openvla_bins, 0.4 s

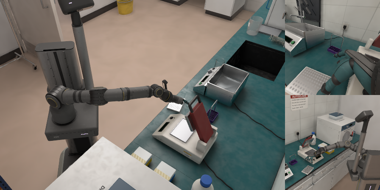R 225 42 1450, 27 24 93, 89 31 -34, 72, tips 10 -20 99, 19 95 102, 4 34 53. Camera 1955, 0 -73 -69

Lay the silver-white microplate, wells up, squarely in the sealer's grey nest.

124 134 176 119 122 128 229 128 128 128 128 128 128 128 128 128
